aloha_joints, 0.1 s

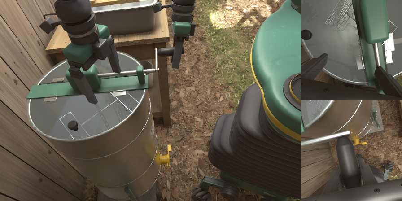R joints 10 39 46 113 -27 30 24, 436 64 965, 5 30 -95, 42 -87 -25, 32. L joints 15 34 4 82 -2 64 -11, 548 305 1057, 0 0 -100, 0 -100 0, 110. Torso joints 686. Camera 230 585 1433, 35 -54 -76, -90 -42 -11
[0.258, 0.586, 0.062, 1.438, -0.037, 1.119, -0.190, 1.00, 0.181, 0.679, 0.810, 1.965, -0.463, 0.520, 0.417, 0.29, 0.686]

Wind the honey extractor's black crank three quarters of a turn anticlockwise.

[0.258, 0.582, 0.062, 1.443, -0.037, 1.117, -0.190, 1.00, 0.331, 0.630, 0.972, 1.938, -0.369, 0.639, 0.341, 0.00, 0.686]
